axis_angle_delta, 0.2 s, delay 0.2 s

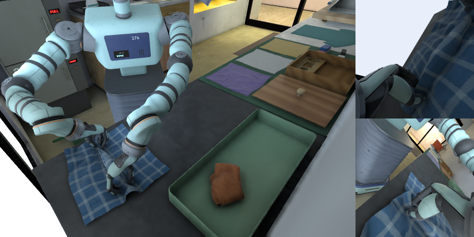R 546 -139 793, 0 1 -100, -46 89 1, 0, tips 12 29 105, 19 40 105, 4 39 105. L 721 -61 793, 15 4 -99, -45 89 -3, 26, tips 12 -19 105, 18 -58 105, 3 -58 105. Base. Camera 1064 33 1310, -75 15 -65, 21 98 -1

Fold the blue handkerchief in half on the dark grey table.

right position: 0.0 -0.1 -0.4; rotation: -0.56 0.63 -0.54 0.2; thumb: 0.1 1.1 -0.3; index: -0.1 -0.6 -0.3; middle: 0.0 -0.4 -0.2
left position: 0.0 0.0 -0.4; rotation: 0.70 0.71 -0.09 0.1; gripper: 2.2; thumb: 0.0 -0.3 0.0; index: 0.0 0.2 0.0; middle: 0.0 0.3 0.0
base: 0.0 0.0 0.0
